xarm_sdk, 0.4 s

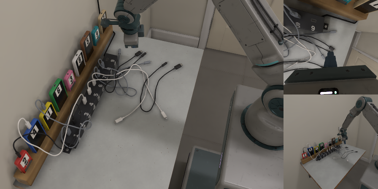R 566 -239 84, 1 -29 -96, 29 -91 28, 0. Base. Camera 281 528 891, 18 -55 -81, -95 -31 -1
arm.set_servo_cartesian([565.9, -239.2, 84.2, 163.8, 4.0, 16.6])
arm.set_gripper_position(0)
base.move(0.0, 0.0, 0.0)

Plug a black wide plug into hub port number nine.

arm.set_servo_cartesian([564.4, -239.9, 83.0, 163.8, 5.1, 17.6])
base.move(-0.1, 0.0, 0.0)
